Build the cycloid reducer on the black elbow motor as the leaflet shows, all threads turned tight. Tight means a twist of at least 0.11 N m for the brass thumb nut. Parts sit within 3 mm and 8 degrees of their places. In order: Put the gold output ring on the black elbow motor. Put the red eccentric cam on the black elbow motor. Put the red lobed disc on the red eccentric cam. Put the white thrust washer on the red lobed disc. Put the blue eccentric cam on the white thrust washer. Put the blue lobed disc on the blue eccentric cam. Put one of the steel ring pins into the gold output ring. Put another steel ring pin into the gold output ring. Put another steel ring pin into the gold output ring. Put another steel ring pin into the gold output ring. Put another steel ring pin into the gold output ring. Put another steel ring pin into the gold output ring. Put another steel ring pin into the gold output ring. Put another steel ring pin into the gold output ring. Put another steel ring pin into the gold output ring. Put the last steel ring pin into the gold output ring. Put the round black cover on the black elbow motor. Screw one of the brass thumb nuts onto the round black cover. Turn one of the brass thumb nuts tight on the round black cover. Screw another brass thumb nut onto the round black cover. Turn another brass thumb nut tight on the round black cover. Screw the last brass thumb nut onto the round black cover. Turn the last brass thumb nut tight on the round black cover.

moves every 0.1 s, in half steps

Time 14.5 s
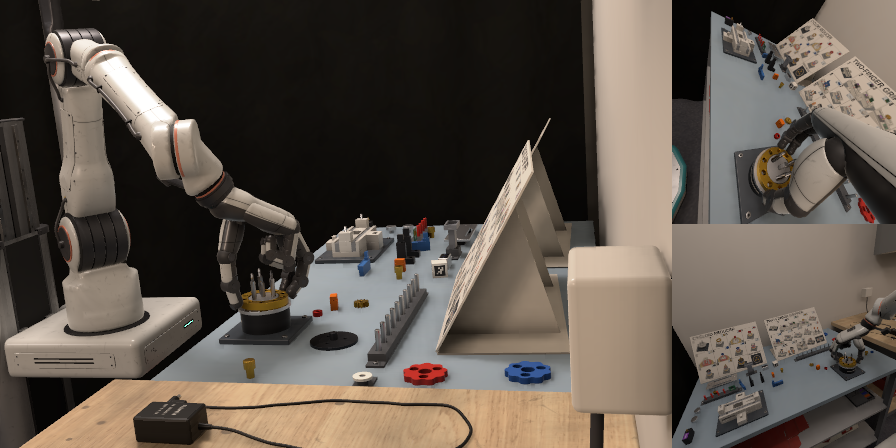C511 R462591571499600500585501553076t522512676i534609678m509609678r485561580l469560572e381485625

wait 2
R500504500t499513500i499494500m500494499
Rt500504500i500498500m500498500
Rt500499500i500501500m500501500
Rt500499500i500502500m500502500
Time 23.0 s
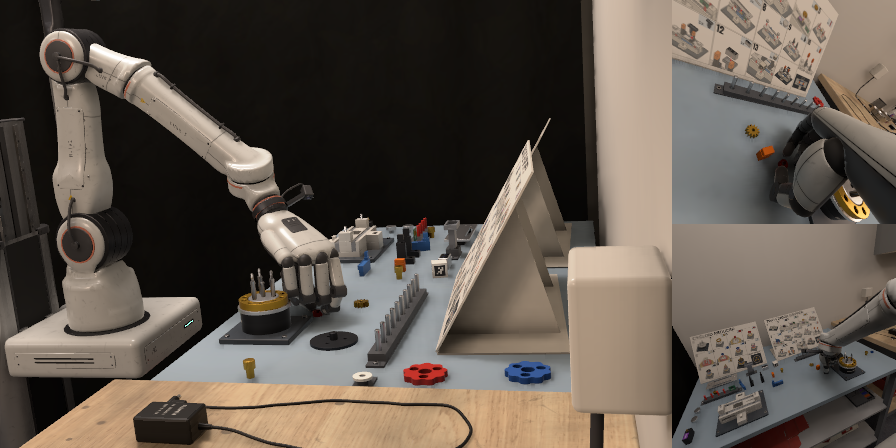C511 R482608588502600496563496422009t525545654i525588657m509561605r486557594l470556585e376484635

R498502499
R498502499503502499500
hold
hold
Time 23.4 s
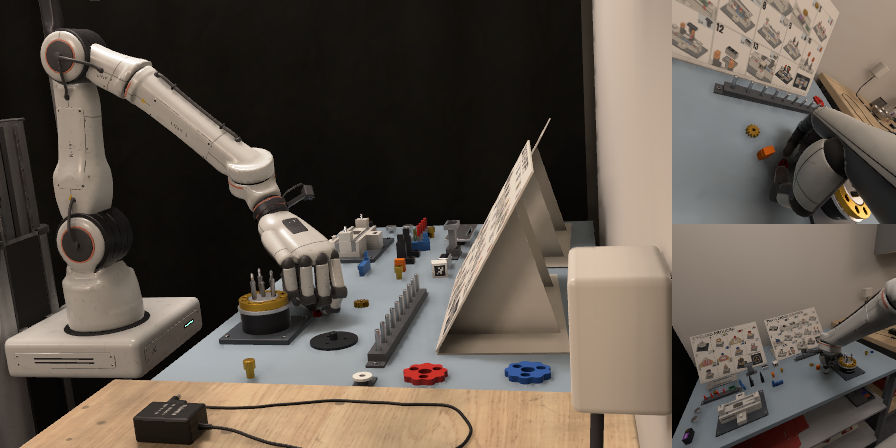C511 R482608588501600497562497422009t525545654i525588657m509561605r486557594l470556585e377484635

Rt500503500i500497500
Rt500505500i501495500
hold
Rt500503500i501495500
Rt500502500i500495500
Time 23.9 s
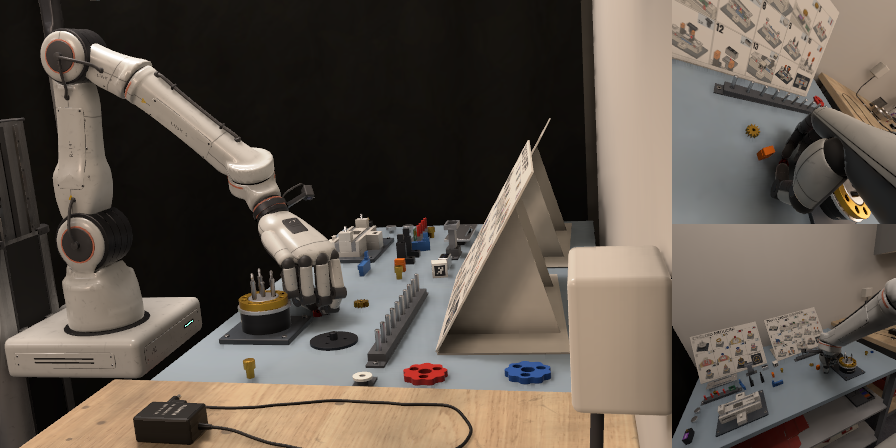C511 R482608588502600497562497422001t525549654i526583657m509561605r486557594l470556585e377484635

Rt500502500i500495500
Rt500500499i500498498m500501500
Rt501504498i501495497m500500496r500501496l500500497
Rt501507496i502493495m500499495r500500496l501500496
Rt501508496m500500495r500500496
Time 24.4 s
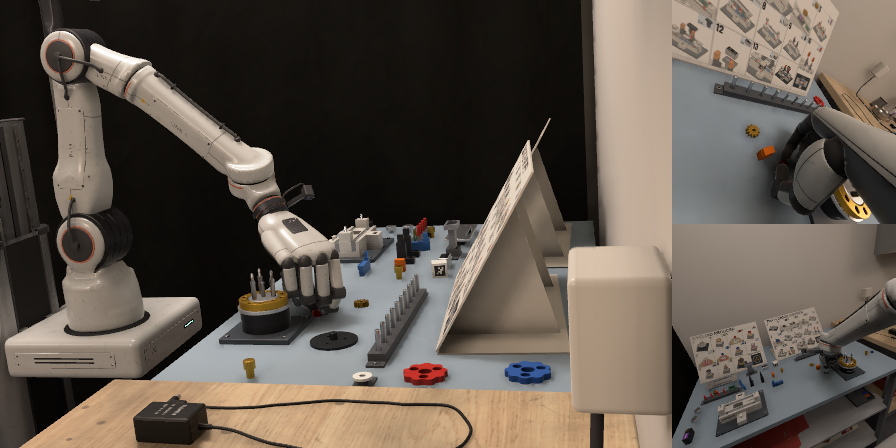C511 R482608588502600497562497422001t525549654i526582656m509561602r486558591l470556582e376484635

R498498499t501510496i501491496m500500495r500500496l501501496
R496488498m500500495r500500496
R496478498501504498500m500500496r500500496l500501497
R496468498501518498500m500500496r500501496l500501497
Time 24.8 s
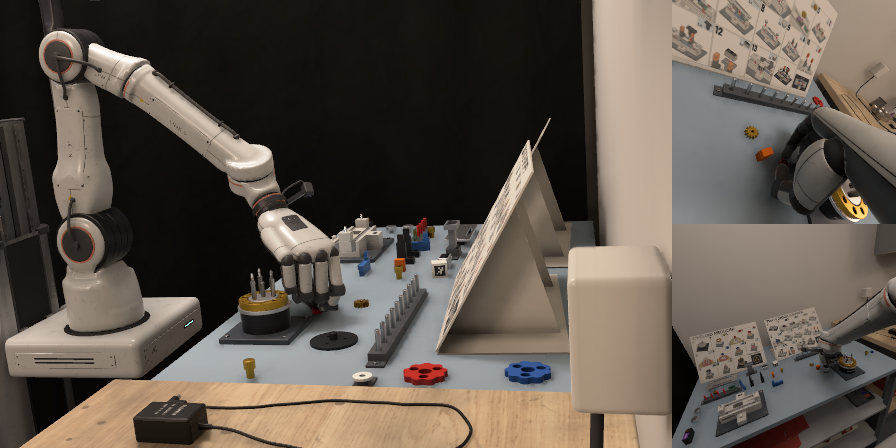C511 R482606588502600497562497421001t525549655i526582657m509561596r486557586l470557578e375484636

R498462499501534498500t501508496i502492496m500500496r500501496l500501497
R503458499500550500500t500507497i501493497m500500496r499501496l500501497
R503456499499562502500t501508496m500501496r499501496l500501497
R502454501501570503500t501509496i501492496l500501497
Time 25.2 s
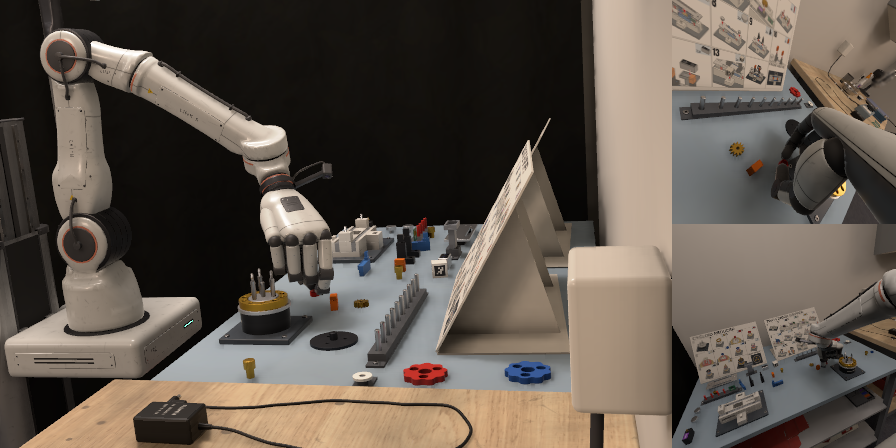C511 R482597588502600497531496405001t524549655i526582657m509562591r486558582l469558574e377484636

R502452501501574503500i502491496m500502498r500502498l500501498
R498454499501574503500t501510496i502490495
R495458496500578504500r500502499
R491460492500582504500
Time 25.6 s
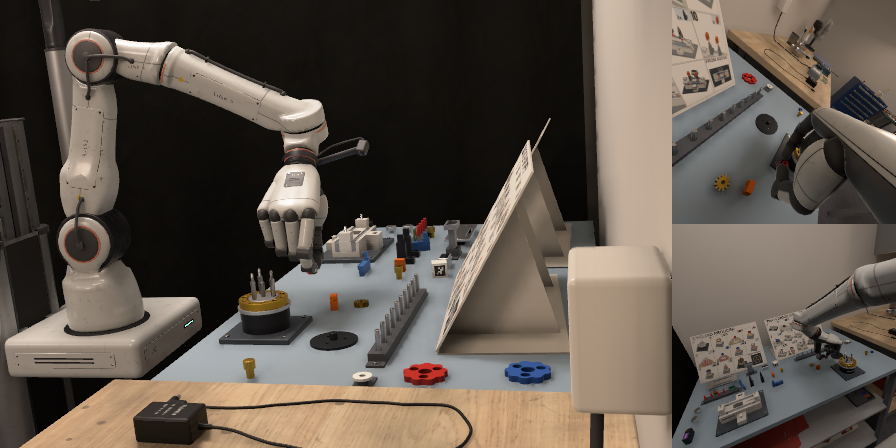C511 R482587587501600497474497404002t524549655i526582657m509564589r486560580l469559572e390486634

R486464487500582504500
R481470483501584503500
R476476479501584503500
R470482474503584503500
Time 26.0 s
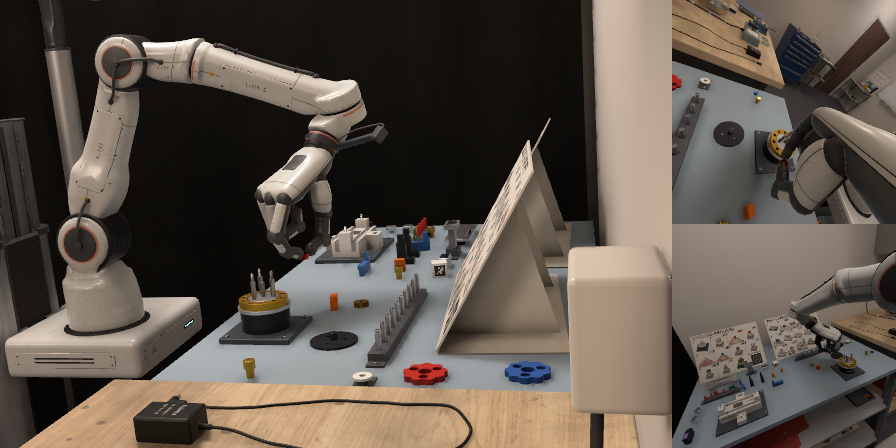C511 R478580584498600497422497438002t524549655i526582657m509564589r486560580l469559572e404490630

R465486470503586503500
R462492466501586503500
R458496465502586501500
R457498464502584501500
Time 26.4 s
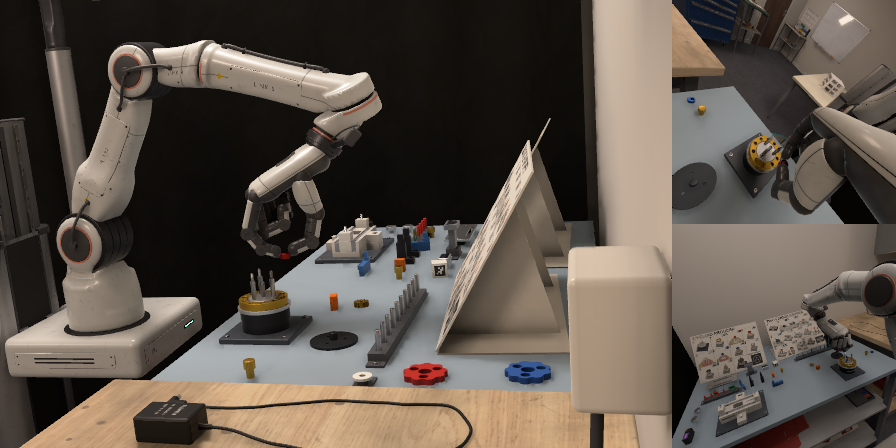C511 R470578577497600499400497498002t524549655i526582657m509564589r486560580l469559572e411495621

R457498464502584501500
R464508472502584501500
R472518479503580499500
R483526488503562499500
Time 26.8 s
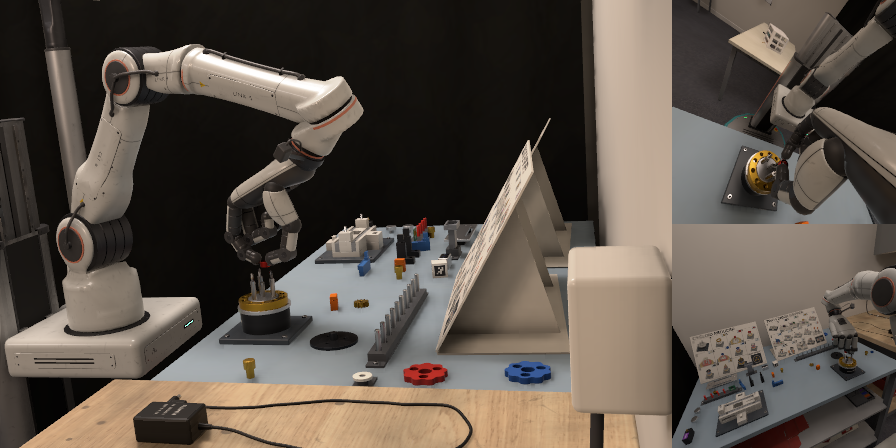C511 R462580571497600501418497558002t524549655i526582657m509564589r486560580l469559572e410497611

R491526496500542500500
R496516500500520500500
R497504501501506498500
Rt501509496i501492496r499501499
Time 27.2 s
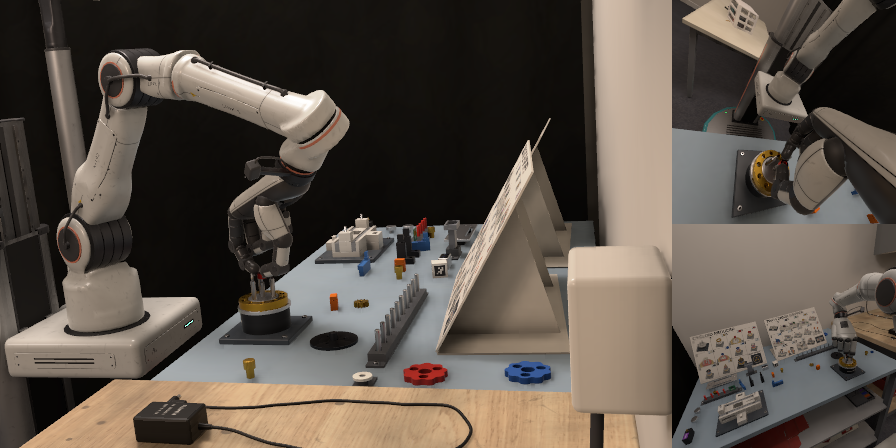C511 R461584570497600502431496573002t524549655i526582657m509564589r486560580l469559572e410498609

Rt501506497i501495497
R499498502501498498500t501505498i501495498r500501500
R499500502
R498502504499498497500t500505498m500500501r500500501
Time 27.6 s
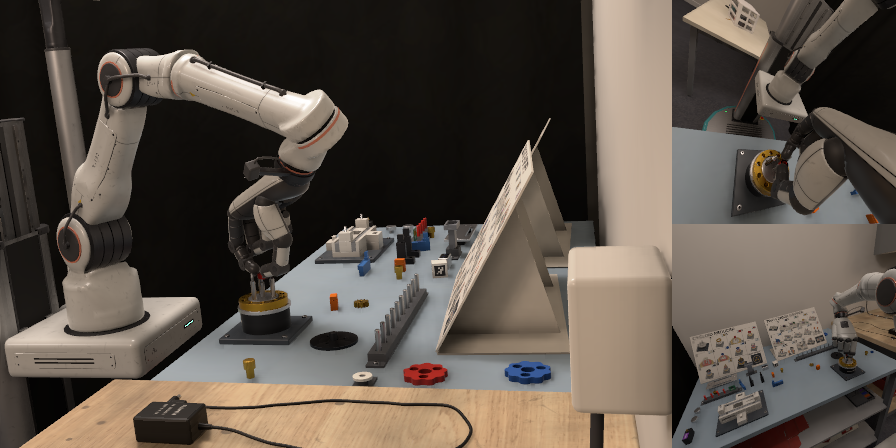C511 R461584570498600503431496572002t525549655i526582657m509564589r486561579l469559572e410497609

R497506503l501500501
R497506501
R497506501
R499504502
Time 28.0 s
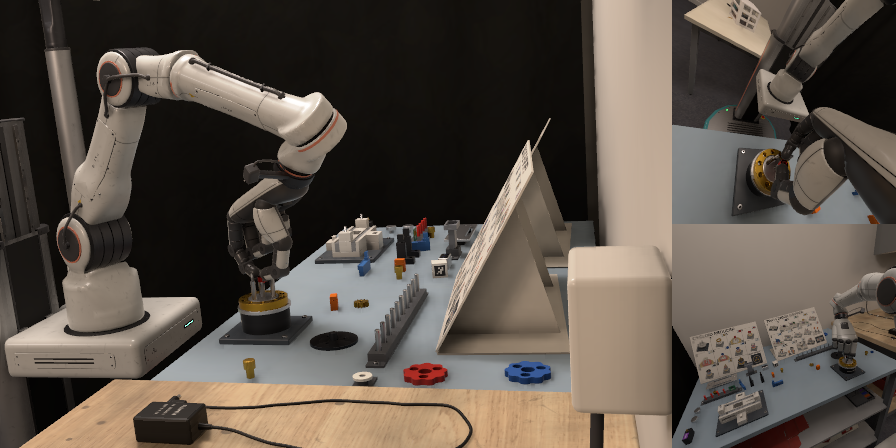C511 R461586571499600502430497572002t525549655i526581657m509564590r486561580l469559573e409497609

R499504502
R499504502
R497504501
R497504501t500507497i501494497r500500499
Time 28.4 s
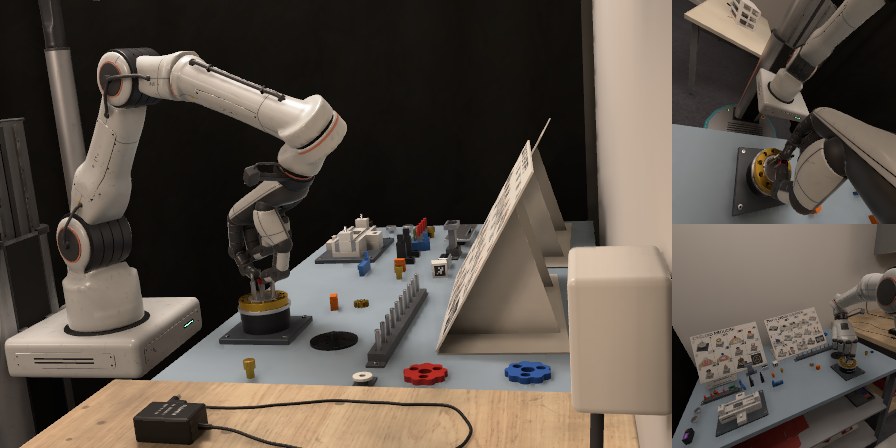C511 R461586571499600502431497572002t525549655i526582657m509564590r486561580l469559573e409497609

Rt500508497i501493497m500500499l500500499
R499502502i501492496
Rt500509496i501491495
Rt501510496i502490495
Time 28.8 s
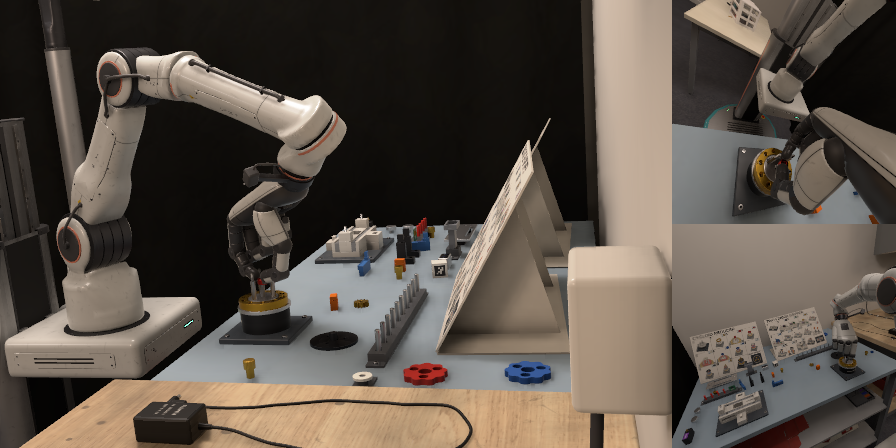C511 R461587571499600502431498572002t525549655i525582658m509564589r486561580l469559572e409497609

hold
R499502502
R499504502t500510496
R499506502
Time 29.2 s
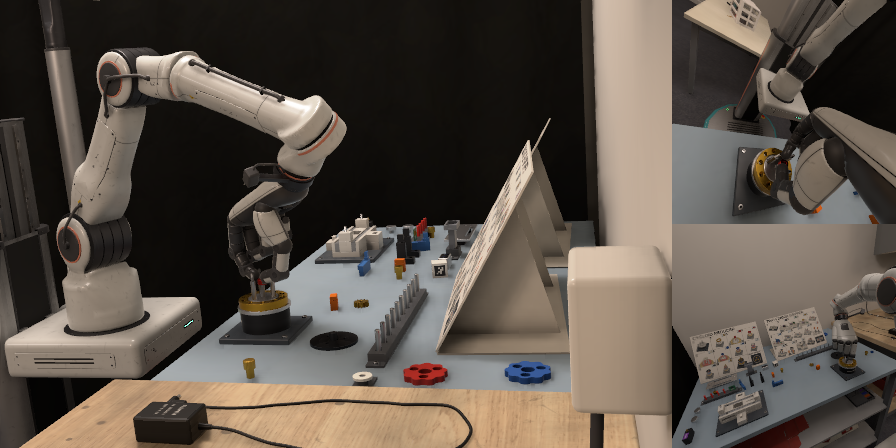C511 R461587571499600502431498572002t525549654i526582658m509564589r486561580l469559572e409497609

hold
hold
R501502503
R501498503
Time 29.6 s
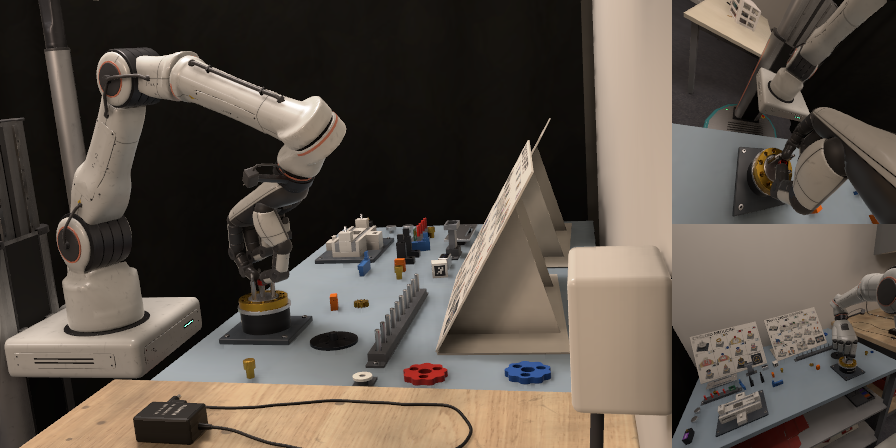C511 R461587571499600502431498572002t525549654i526582658m509564589r486561580l469559572e409497609

hold
hold
R501502503
hold
